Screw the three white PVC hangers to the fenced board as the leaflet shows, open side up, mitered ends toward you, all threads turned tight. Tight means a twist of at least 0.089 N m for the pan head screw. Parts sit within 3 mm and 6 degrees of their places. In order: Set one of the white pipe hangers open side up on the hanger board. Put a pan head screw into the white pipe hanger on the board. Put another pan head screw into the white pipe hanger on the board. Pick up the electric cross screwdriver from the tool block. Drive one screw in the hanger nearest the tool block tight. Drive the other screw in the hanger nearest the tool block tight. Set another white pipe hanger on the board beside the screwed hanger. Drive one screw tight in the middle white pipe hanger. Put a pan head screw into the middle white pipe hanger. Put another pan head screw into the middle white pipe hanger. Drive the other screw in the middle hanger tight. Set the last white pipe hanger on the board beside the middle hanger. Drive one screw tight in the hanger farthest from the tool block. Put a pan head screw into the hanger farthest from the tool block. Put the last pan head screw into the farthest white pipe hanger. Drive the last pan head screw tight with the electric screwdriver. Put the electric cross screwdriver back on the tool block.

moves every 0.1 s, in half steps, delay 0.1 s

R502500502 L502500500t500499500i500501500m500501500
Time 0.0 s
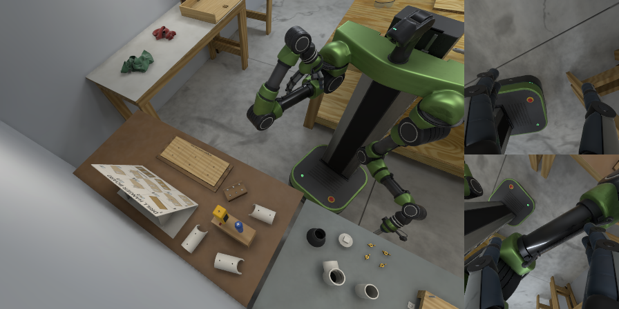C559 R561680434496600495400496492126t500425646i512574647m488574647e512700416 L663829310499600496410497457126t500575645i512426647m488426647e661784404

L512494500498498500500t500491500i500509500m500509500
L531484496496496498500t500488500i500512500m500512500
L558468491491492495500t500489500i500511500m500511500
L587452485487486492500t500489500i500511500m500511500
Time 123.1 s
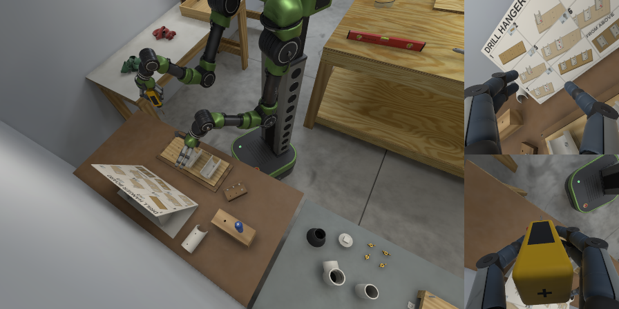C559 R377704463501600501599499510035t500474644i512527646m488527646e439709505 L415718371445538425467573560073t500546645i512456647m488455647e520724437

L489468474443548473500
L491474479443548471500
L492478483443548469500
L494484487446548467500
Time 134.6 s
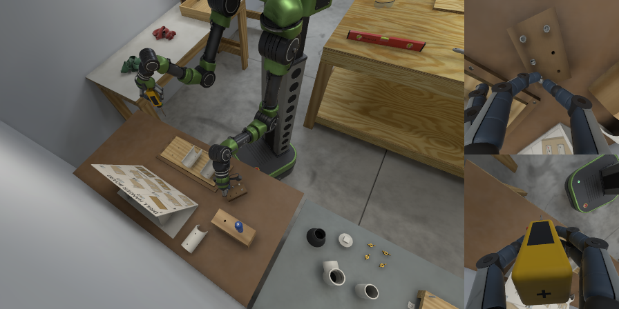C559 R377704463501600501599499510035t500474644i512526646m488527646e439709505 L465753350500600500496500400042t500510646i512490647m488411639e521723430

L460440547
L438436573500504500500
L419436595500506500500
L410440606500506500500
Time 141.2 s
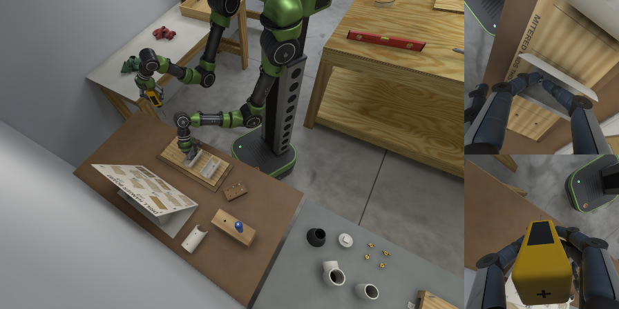C559 R377704463501600501599499510035t500474644i512526646m488527646e439709505 L420752403503600507486508401042t500510645i512490647m488411639e502720436

L501484504487500504500
Rt500532486i500470487 L502488502489500505500
L502492502
hold
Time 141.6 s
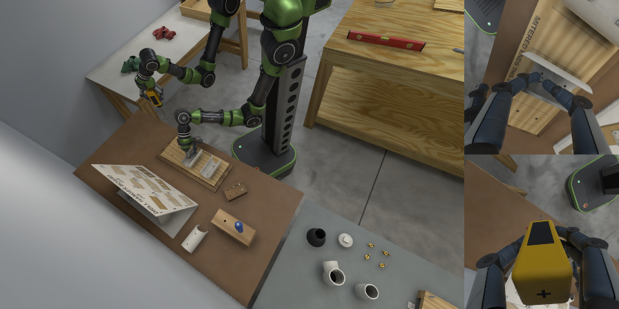C559 R377704463501600501599499510035t500474644i512526646m488527646e439709505 L420749403501600502486502401042t500510645i512490647m488411639e502720437

hold
hold
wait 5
L504502499506500499500
L504506499511500495500
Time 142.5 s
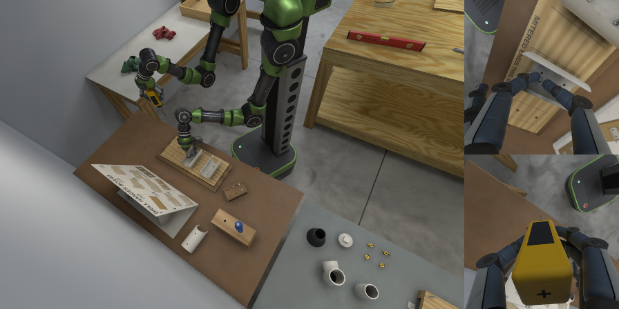C559 R377704463501600501599499510035t500474644i512526646m488527646e439709505 L420749403500600500486500401042t500510645i512490647m488411639e503720437

L504512497513500496500
L502514496511500495500
L502516498508500497500
L502514500
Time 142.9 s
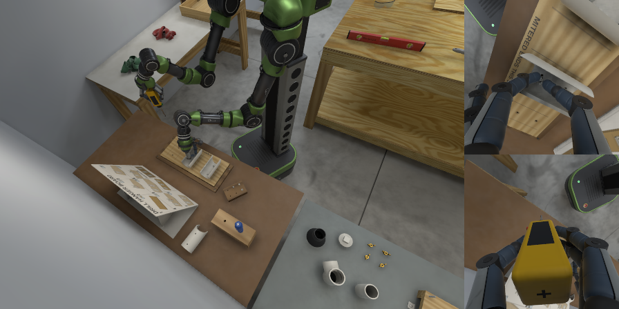C559 R377704463501600501599499510035t500474644i512526646m488527646e439709505 L420751402503600506486506401042t500510645i512490647m488411639e502720436

hold
L502506500
L502504500
hold
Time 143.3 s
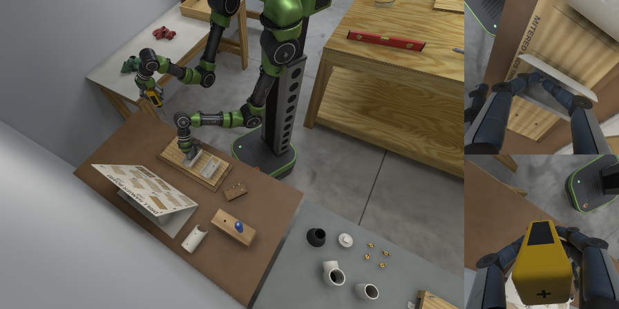C559 R377704463501600501599499510035t500474644i512526646m488527646e439709505 L420752402503600508486508401042t500510645i512490647m488411639e502720435

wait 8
L502500500
L504502501
L504506501
L504508501
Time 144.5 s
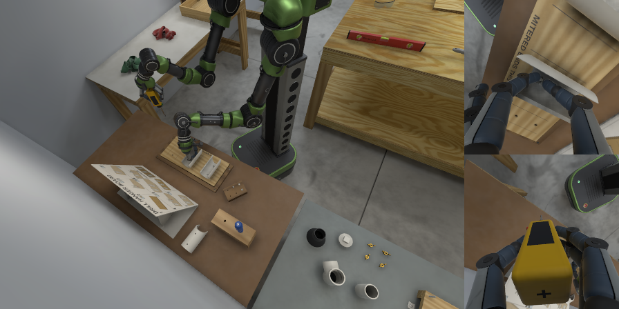C559 R377704463501600501599499510035t500474644i512526646m488527646e439709505 L420753402503600508486508401042t500510645i512490647m488411639e502720436

L502506500
hold
hold
Lt500502500i500500499
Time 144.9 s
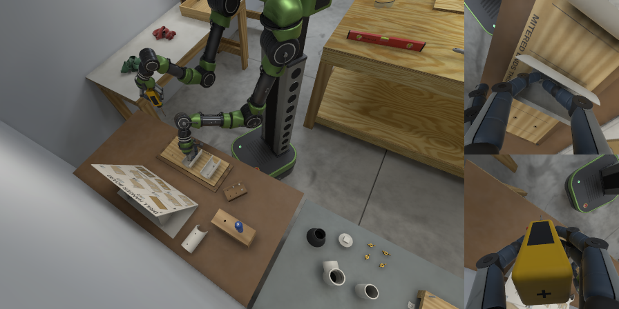C559 R377704463501600501599499510035t500474644i512526646m488527646e439709505 L420754402503600508486508401042t500510645i512490647m488411639e502720436

Lt500503500i500499499
Lt500504501m500500501
Lt500504501
Lt500503502i500501500m500500501
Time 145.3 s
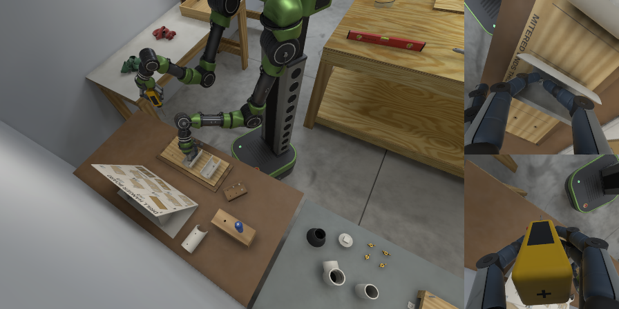C559 R377704463501600501599499510035t500474644i512526646m488527646e439709505 L420754402503600508486508401044t500511645i512489647m488410639e502720436

Lm500501500
Lt500506502i500497500m500499499
L502500500t500505500
Lt500503499m500499500
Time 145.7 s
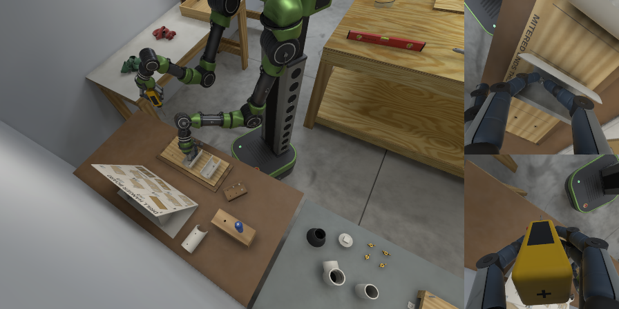C559 R377704463501600501599499510035t500474644i512526646m488527646e439709505 L420754402503600508486508401046t500512646i512488647m488410639e502720436

Lt500503499i500496500
Lt500503499m500501500
Lt500504500m500498498
Lt500504501m500498498
